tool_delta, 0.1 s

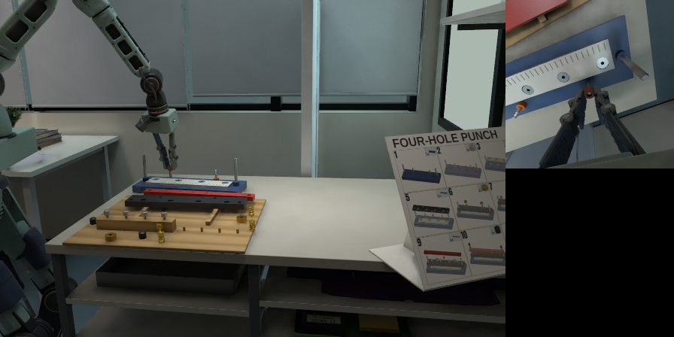R -282 354 1482, 9 96 25, -94 0 33, 17. Base. Camera 439, -1 25 97, 100 2 0

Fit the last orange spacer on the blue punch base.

R504500515500500500483 B500500500
